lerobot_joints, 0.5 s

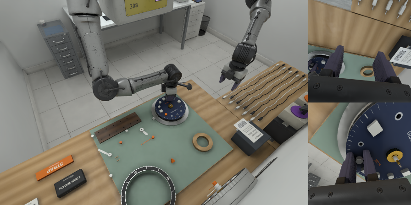R joints 26 14 -81 101 28 -91 21, 272 23 58, 0 0 -100, 87 -50 0, 18. L joints 73 49 -105 107 70 -68 -22, 450 248 191, 0 1 -100, 100 9 0, 60. Torso joints 568. Base. Camera 736 -409 756, -52 37 -77, 56 83 2
{"right_j1.pos": 26.0, "right_j2.pos": 14.3, "right_j3.pos": -81.5, "right_j4.pos": 100.7, "right_j5.pos": 28.0, "right_j6.pos": -90.7, "right_j7.pos": 20.7, "right_grip.pos": 19, "left_j1.pos": 72.6, "left_j2.pos": 49.3, "left_j3.pos": -104.7, "left_j4.pos": 107.2, "left_j5.pos": 69.6, "left_j6.pos": -67.8, "left_j7.pos": -21.6, "left_grip.pos": 64, "t1.pos": 568.4, "forward.pos": 0.0, "left.pos": 0.0, "turn_left.pos": 0.0}

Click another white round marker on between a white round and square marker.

{"right_j1.pos": 25.7, "right_j2.pos": 17.5, "right_j3.pos": -79.1, "right_j4.pos": 106.0, "right_j5.pos": 28.8, "right_j6.pos": -93.7, "right_j7.pos": 23.8, "right_grip.pos": 24, "left_j1.pos": 72.5, "left_j2.pos": 49.2, "left_j3.pos": -104.8, "left_j4.pos": 107.2, "left_j5.pos": 69.5, "left_j6.pos": -67.7, "left_j7.pos": -21.4, "left_grip.pos": 64, "t1.pos": 568.8, "forward.pos": 0.0, "left.pos": 0.0, "turn_left.pos": 0.0}
